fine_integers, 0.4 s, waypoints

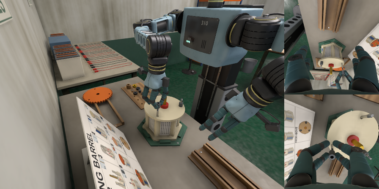R 414 146 202, 1 0 -100, -93 -36 -1, 6, tips 19 -12 130, 19 10 129, -19 15 131, -19 -14 131. L 283 336 206, 12 -41 -91, 96 28 0, 112, tips 19 66 131, 19 -66 131, -19 -66 131, -19 66 131. Base. Camera 648 552 538, -34 -77 -54, -91 41 -1
41419,14579,20202,-25891,17753,-131,585,1860,-1185,12965,1857,1020,12941,-1857,1532,13057,-1857,-1375,13081,28284,33556,20621,16580,22160,-3673,11170,1859,6612,13112,1857,-6608,13124,-1857,-6626,13122,-1857,6601,13103,0,0,0

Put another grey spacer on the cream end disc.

41457,14538,20192,-25875,17764,-138,0,1860,-762,12740,1857,426,12727,-1857,408,12653,-1857,-166,12670,28285,33544,20625,16582,22163,-3659,11170,1847,6647,13066,1857,-6527,13045,-1857,-6595,13145,-1857,6530,13080,-8,3,-2
